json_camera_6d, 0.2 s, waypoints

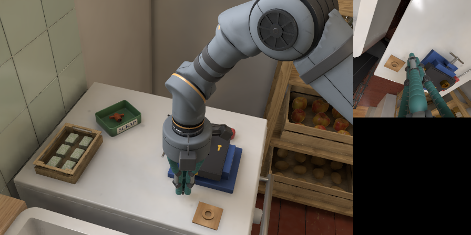R 16 167 836, -3 75 66, -87 -35 35, 8. Camera 714, 4 -75 -66
{"arm": {"position": [0.016, 0.167, 0.836], "rotation": [-0.493, 0.562, -0.664, -0.869, -0.346, 0.353], "gripper": 0.008}}

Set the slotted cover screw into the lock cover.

{"arm": {"position": [0.017, 0.157, 0.828], "rotation": [-0.490, 0.563, -0.666, -0.871, -0.344, 0.350], "gripper": 0.005}}
